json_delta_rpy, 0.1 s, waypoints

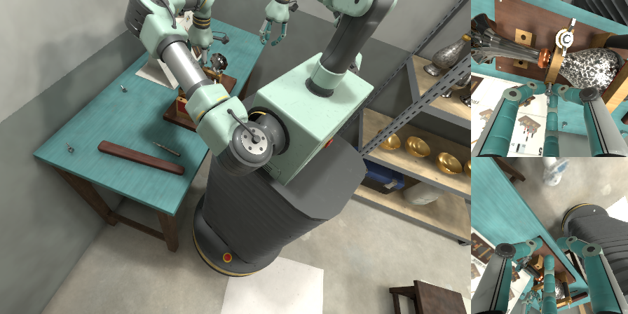R 386 -337 1030, 0 0 -100, -76 65 0, 28, tips 0 -22 147, 19 11 147, -19 11 147. L 501 -67 952, 0 0 -100, -94 34 0, 10, tips 0 13 144, 12 -8 146, -11 0 146. Base. Camera -83 478 1522, 27 -50 -83, -71 -68 18

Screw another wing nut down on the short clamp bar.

{"right": {"position": {"x": -0.2, "y": -0.1, "z": 0.0}, "thumb": {"thumb_x": 0.0, "thumb_y": 0.3, "thumb_z": -0.7}, "index": {"index_x": -0.8, "index_y": -0.7, "index_z": -0.2}, "middle": {"middle_x": 0.3, "middle_y": 0.4, "middle_z": 0.0}}, "left": {"position": {"x": -3.6, "y": -3.5, "z": 10.0}, "rotation": {"roll": -0.4, "pitch": 0.1, "yaw": 0.3}, "grip": 0.01, "thumb": {"thumb_x": 0.0, "thumb_y": -0.5, "thumb_z": -0.5}, "index": {"index_x": -1.5, "index_y": 2.0, "index_z": -1.0}, "middle": {"middle_x": 2.4, "middle_y": 0.0, "middle_z": -1.0}}, "base": {"forward": -0.1, "left": 0.1, "turn_left": 0.0}}
